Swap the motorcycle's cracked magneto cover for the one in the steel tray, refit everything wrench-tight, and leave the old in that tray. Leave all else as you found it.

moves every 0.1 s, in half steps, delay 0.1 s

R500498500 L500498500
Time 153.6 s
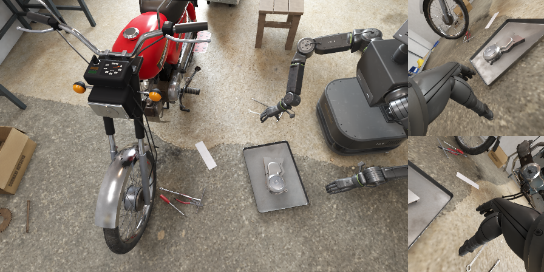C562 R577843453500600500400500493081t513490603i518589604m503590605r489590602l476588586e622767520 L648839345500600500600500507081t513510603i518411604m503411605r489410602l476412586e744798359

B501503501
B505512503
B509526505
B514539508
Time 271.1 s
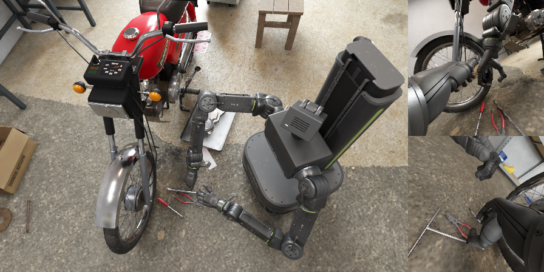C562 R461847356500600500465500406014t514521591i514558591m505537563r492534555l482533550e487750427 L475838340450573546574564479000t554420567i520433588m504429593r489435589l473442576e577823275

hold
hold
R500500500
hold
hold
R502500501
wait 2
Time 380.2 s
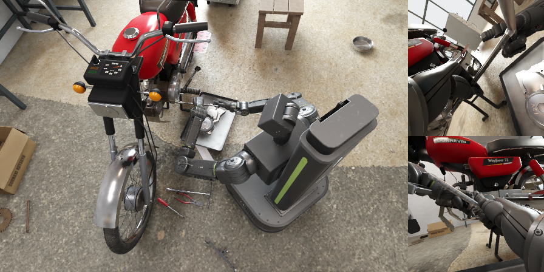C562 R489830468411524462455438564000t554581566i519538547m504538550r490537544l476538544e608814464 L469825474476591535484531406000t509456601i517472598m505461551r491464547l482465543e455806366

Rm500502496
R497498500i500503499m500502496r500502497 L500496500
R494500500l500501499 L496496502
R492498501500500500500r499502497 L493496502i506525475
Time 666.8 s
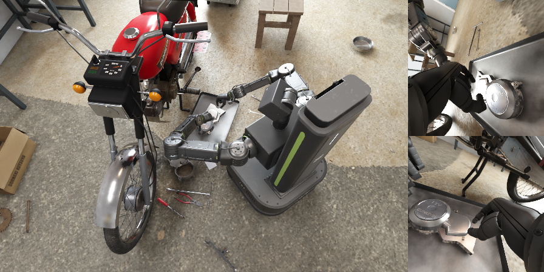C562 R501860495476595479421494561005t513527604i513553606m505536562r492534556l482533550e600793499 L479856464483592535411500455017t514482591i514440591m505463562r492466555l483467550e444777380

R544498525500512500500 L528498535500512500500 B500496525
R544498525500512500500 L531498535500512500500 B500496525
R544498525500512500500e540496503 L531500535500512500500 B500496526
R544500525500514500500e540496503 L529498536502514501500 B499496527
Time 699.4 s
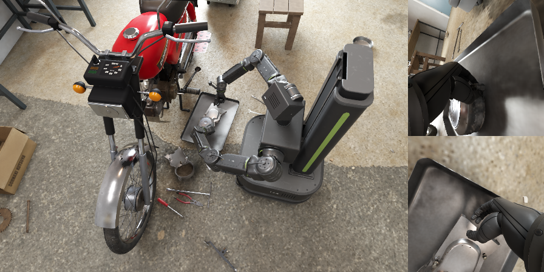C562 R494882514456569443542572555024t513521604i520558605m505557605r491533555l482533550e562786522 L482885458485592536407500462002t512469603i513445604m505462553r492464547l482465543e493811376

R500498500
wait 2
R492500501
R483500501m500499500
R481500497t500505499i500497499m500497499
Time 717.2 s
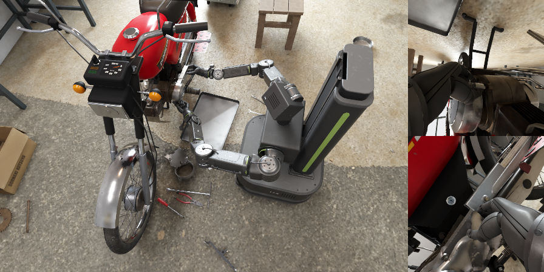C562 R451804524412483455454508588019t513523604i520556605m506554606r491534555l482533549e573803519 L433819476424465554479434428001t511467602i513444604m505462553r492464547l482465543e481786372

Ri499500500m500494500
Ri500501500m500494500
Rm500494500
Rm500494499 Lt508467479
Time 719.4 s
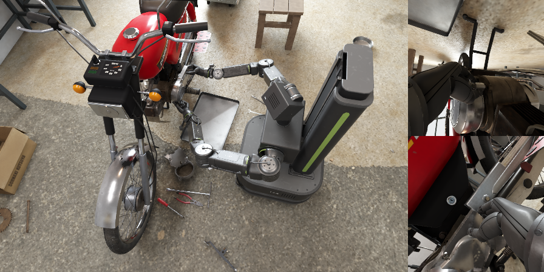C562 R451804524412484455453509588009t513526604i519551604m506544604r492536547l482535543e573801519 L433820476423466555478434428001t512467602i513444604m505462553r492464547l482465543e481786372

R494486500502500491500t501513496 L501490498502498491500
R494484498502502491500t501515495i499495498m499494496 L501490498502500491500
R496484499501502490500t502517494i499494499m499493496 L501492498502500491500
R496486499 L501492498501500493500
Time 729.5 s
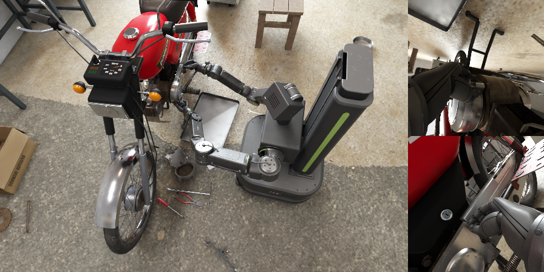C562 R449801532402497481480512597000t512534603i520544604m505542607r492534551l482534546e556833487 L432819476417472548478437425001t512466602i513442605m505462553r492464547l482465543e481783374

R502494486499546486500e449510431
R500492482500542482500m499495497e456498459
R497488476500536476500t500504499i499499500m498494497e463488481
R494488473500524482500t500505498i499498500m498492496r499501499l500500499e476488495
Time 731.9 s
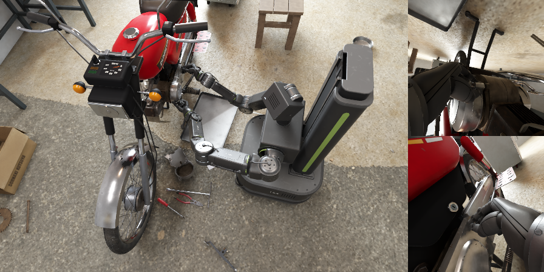C562 R447800526403514519520511597000t514538602i521543605m505539604r492534551l482534546e544834476 L432819476417472548478437425001t513466602i513442605m505462553r492464547l482465543e481783374

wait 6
R500496497
Rm499502501
hold
hold
R497496500 L499496502
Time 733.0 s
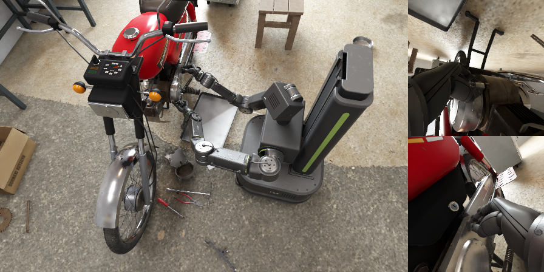C562 R447799525403514518520511597000t514537602i521543605m504539604r492535551l482534546e544833476 L432819476417472548478437425001t513466602i513442605m505462553r492464547l482465543e481783374

R492498501 L496496502
R489498501 L493496502
R487498502 L493494502
R492496501m501501500
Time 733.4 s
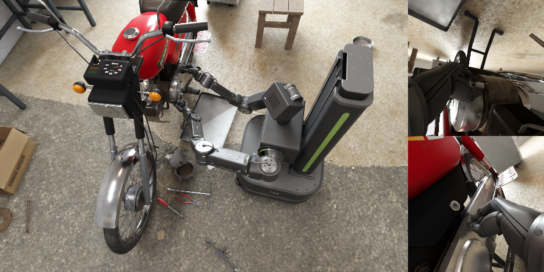C562 R445800526403514519520511597000t514537602i521542605m504539604r492535551l482534546e543833476 L431819476417472548478437425001t513466602i513442605m505462553r492464547l482465543e481783374

hold
hold
hold
Rm500501501
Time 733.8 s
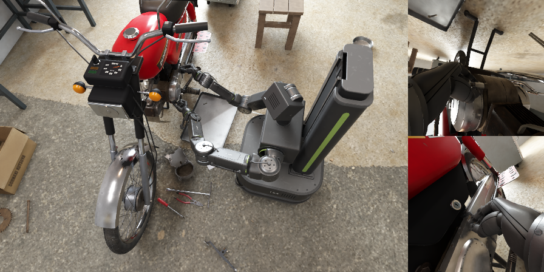C562 R444799526403514518520511597000t514537602i521542605m505539604r492535551l482534546e542832476 L430819476417472548478437425001t513466602i513442605m505462553r492464547l482465543e481783374

hold
hold
hold
hold
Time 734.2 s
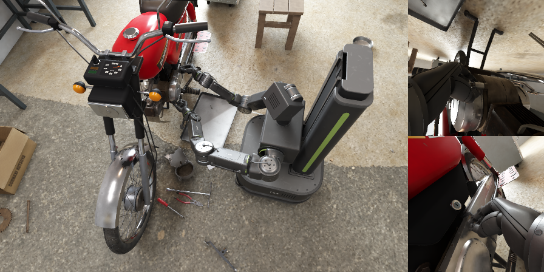C562 R444799526403514518520511597000t514537602i521542605m505539604r492535551l482534546e542832476 L430819476417472548478437425001t513466602i513442605m505462553r492464547l482465543e481783374

hold
hold
hold
hold
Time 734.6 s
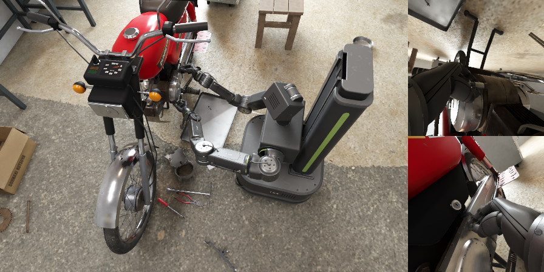C562 R444799526403514518520511597000t514537602i521542605m505539604r492535551l482534546e542832476 L430819476417472548478437425001t513465602i513442605m505462553r492464547l482465543e481783374

hold
hold
R497496500 L497494500
hold
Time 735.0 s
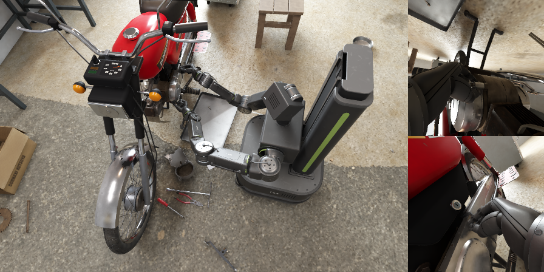C562 R444799526403514518520511597000t514537602i521542605m505539604r492535551l482534546e542832476 L430819476417472548478437425001t513465602i513442605m505462553r492464547l482465543e481783374

R494496500 L494494500
R493496499 L494494500
Ri499498500
hold
hold
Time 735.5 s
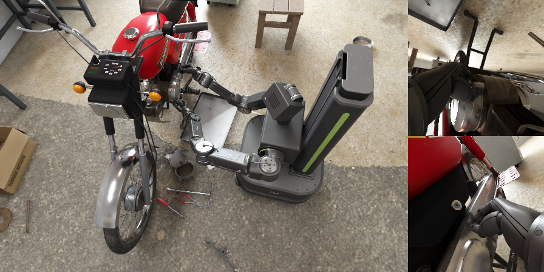C562 R444799526403514519520511597000t514536603i520541605m505539604r492535551l482534546e542832476 L430819476417472548478437425001t513465602i513442604m505462553r492464547l482465543e481783374

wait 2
L500496500
Rt499500500i500499500
hold
Ri500500499
Rt499500499
hold
Ri500501500
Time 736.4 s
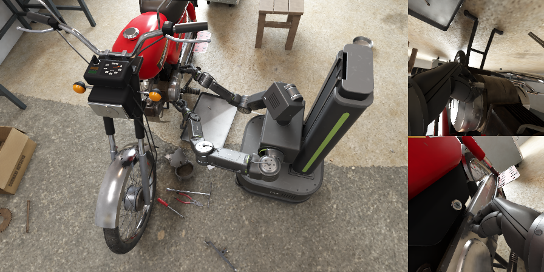C562 R444799526403514519520511597000t513535603i520541605m505539604r492535551l482534546e542832476 L430819476417472548478437425001t513465602i513442605m505462553r492464547l482465543e481783374

hold
R498498499 L500498500500500500500t505477487i509545473
R508498499t499500500 Lt502493497i503520494
R524498500 Lt500501500i500499500
R541498502 Li500497500
R552496501 L498496496t500500499i499497500
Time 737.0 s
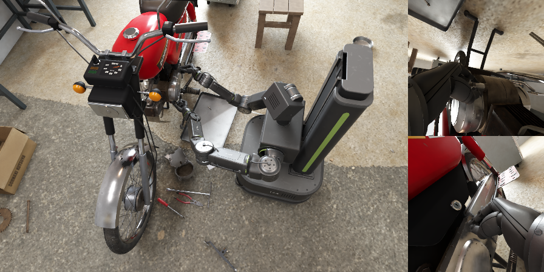C562 R444799526403514518520511597000t513534602i520540605m505539604r492535551l482534546e542833476 L430819477417472548478437426002t513468603i514443605m505462553r492464547l482465543e481783374

R550498501 Lt500501500i500498500
R541496502 Lt500504500i500497500
R524498500 Lt500503500i500497499
Li500498500
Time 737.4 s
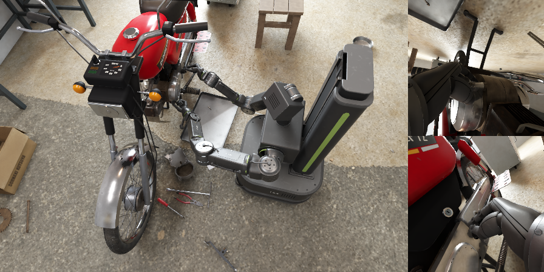C562 R453799526403514518520511597000t513534602i520540605m505539604r492535551l482534546e548836477 L430818476417472548478437425006t512469602i513438605m505462553r492464547l482465543e481783374

Lt500508501m500501504r500502502l500500502
Lt500510502i499501501m500500505r500501502l500501503
Li499502500m500500505r500502506l500502505
Lt500505501i499503500m500500505r500501504l500501503
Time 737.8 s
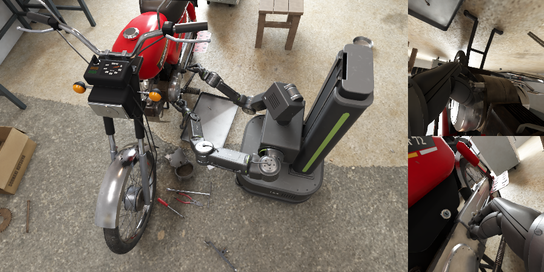C562 R455799526403514518520511597000t513534602i520540605m505539604r492535551l482534546e549836477 L430818476417472548478437425012t512474603i513436605m505463555r492465548l482465544e481783374

Lt500503501i500503500m500501504l500500503
R502496501 Lm500501504r500500502
Lm500500502
R503498503 Lr500500502
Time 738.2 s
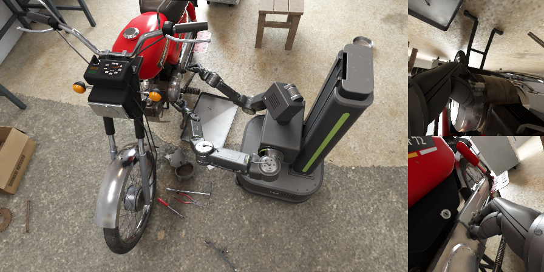C562 R455799526403514518520511597000t513534602i520540605m505539604r492535551l482534546e549836477 L430819476417472548478437425018t512482604i512439605m506464561r492466553l482467548e481783374

Lr500500502l501500501
Ll501501501
Li500502500
Lm499500501
Ri501502501
Rt499499500i501505501m500500499
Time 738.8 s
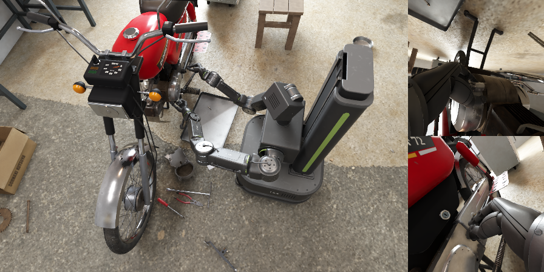C562 R455799527403514518520511597000t513534602i520541605m505539604r492535551l482534546e550836477 L430819476417472548478437425018t512482605i513439606m505463562r492466555l482467550e481783374

Rt499491502i503515503m499496493
Rt499473504i501531503m499492478r500500501l501500501
Rt498463502i496540500m501495466r500500502l500500501
Rt500463498i493536496m501501470
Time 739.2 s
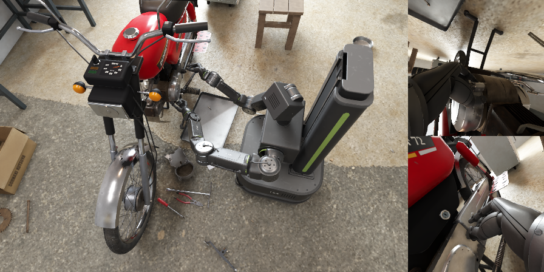C562 R455799527403514518520511597000t513530603i521547607m504536600r492535551l482534546e550836477 L430819476417472548478437425018t512482605i513439606m505464562r492466555l482467550e481783374

Rr500500502l500500501
Ri496510496r500500502l500500501 Lm501500500
Ri497503499m500502497l500500501 Li500502499
Rm500502497l500500501
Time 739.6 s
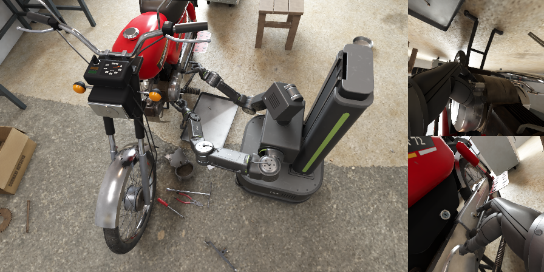C562 R455799527403514518520511597059t512490603i515588604m505535565r492534554l482534548e550836477 L430819476417472548478437425018t512482605i513439606m505464562r492466555l482467550e481783374

Rr500500501l500500501
hold
R506498500t500508502i500497501r500499501l501499502 L501498498t500499500i500501500
R526500507t501512499i500492502e525506514 L505498497t501489498i501509499r500500499
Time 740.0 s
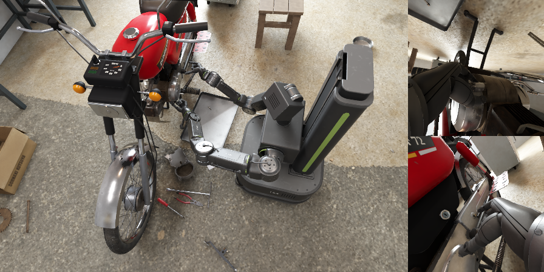C562 R455799527403514518520511597062t512489603i513589604m505537562r492534555l482534549e550836477 L430819476417472548478437425018t512482605i513439605m506464562r492466555l482467550e481783374

R552506516501498498500t501515493i500488496 L515498495500498500500t503477493i503521494m500500498r500500498l500500498
R580516527505494497500t500514488i500486490 L527498494500492494500t504465484i505534485m500500497r500500497
R594524529511486494500t500510488i500489486 L534498495498484490500t504470484i506535482l501500498
R584532520518476492500t500511493i500491490 L535498496496476483500t498514504i498499501m499500502r500500502l500500502e504474520
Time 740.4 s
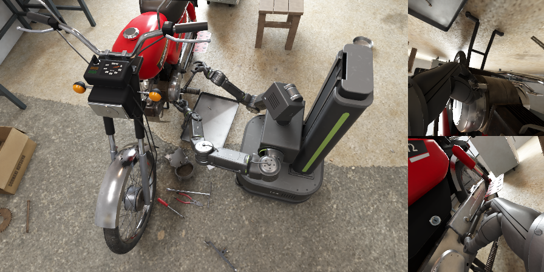C562 R464801530403515517518509598036t513507595i513573598m505537562r492533556l482533550e557838480 L432819476415473546479437425000t514466601i514443605m506464560r492466553l482467548e481782374

R562536509523468489500t501511497i501490496 L531498501494470479500t499519505i498498501r500500502l500500502e509480526
R535538499525464487500t501510499i501490499 L524498503493468475500t498523505i498495501m500500502e511494530
R521540494526462486500t501509500i501491500 L520500507493468475500t500509501m500500501r500500501e515500532
R512540492526462486500t500505498i501494497m500500499r500500499l500500499 L517500507494472479500t501500500i500499500e514508526
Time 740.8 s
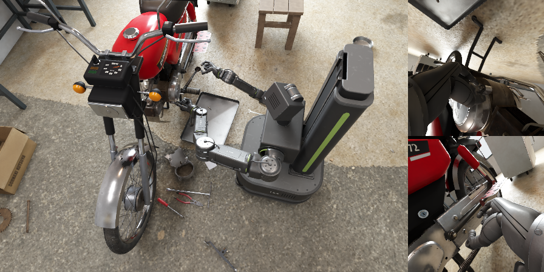C562 R474808531402520501501496600018t514519591i514561592m505537562r492533556l482533550e577838488 L437819476406485532484437424017t512482605i512442606m505464562r492466555l482467550e482779377

R509538489526462486500t499495500i500498500m500499500r500501500l500500499 L514500505495478485500t501496500i501501500e513508522
R508538488526462486500t500497500i500497501m500499500l500499500 Lt500497500e507510514
R506538487526462486500t500500501m500500501l500500501 L504498501498494496500i500501500
R505538488526462486500t501503500
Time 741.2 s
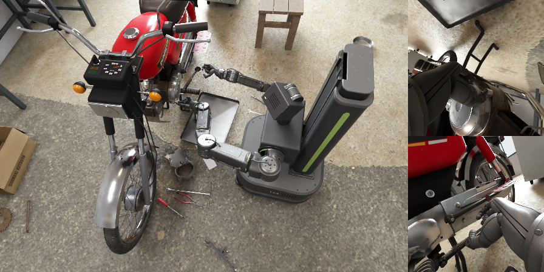C562 R475815529406529484478482596015t514518591i514556592m505536562r492534556l482532550e591830497 L439820476402494521488436424014t513480605i513442606m505464562r492466555l482467550e484780381

R505536488526462486500t501505500
R506536487526462483500t501509497i502491496m500500499r500500499l500500499
R506536487527462484500t502518492i504483490m500500497r500500497l500500498
R505536488527462484500t500499500i500500499m500500499r500499500l500500499
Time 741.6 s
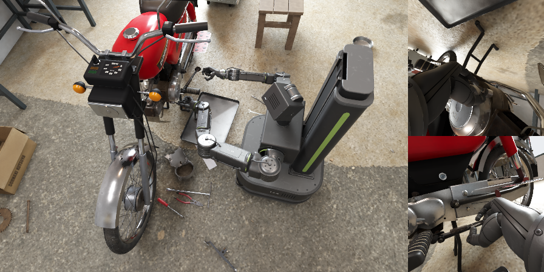C562 R476822526414541469456471585005t515526589i515550590m505536562r492534555l482533550e598818508 L439820476402495520488436424014t513480605i513442606m505464562r492466555l482467550e484780382

R505538488526462486500t500495502i499508503m500500501l500500501
R503536487524462484500
R505536486526462486500
R505536486526462486500
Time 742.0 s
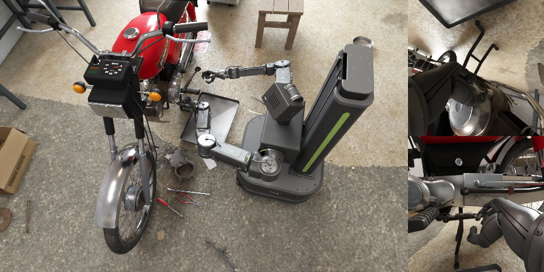C562 R477829524426553458436464567008t515525590i515554591m505536562r492533555l482533550e597803517 L439820476402495520488436424014t513480605i513442606m505464562r492466555l482467550e484780382

R506536487526462486500
R505536488527462484500
R508536488527462484500
R508538488526462483500
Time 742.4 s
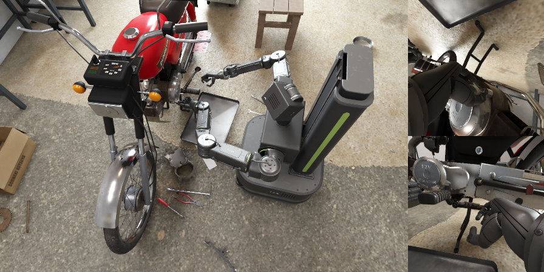C562 R478836521441565453420460545009t515524590i515555591m505536562r492533556l482533550e591791523 L439820476402495520488436424014t513480605i513442606m505464562r492466555l482467550e484780382

R508540485526462483500
R506540484526462483500
R505540483527462484500
R505538483527462484500
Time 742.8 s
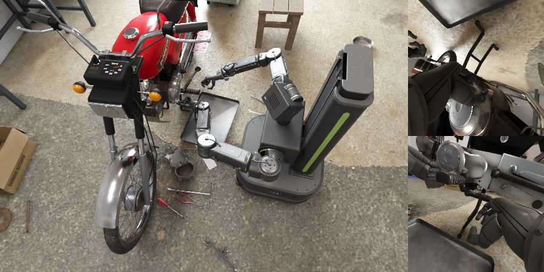C562 R480843519458577452409463520009t515524590i515555591m505536562r492533556l482533550e585787524 L439820476402495520488436424014t513480605i513442606m505464562r492466555l482467550e484780382

R503538481527462484500
R503538481527462484500
R502536483526462486500
R502538483526462486500
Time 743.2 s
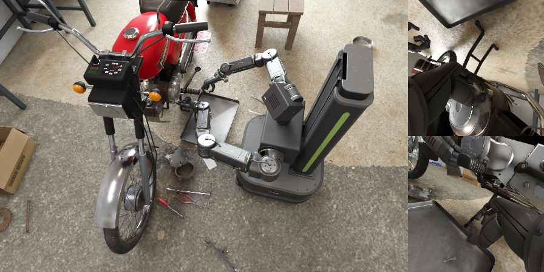C562 R481851516476587458405471494009t515524590i515555591m505536562r492533556l482533550e579788524 L439820476402495520488436424014t513480605i513442606m505464562r492466555l482467550e484780382

R503538481526462486500
R503538481527462484500
R503538481527462484500
R503540481529462485500
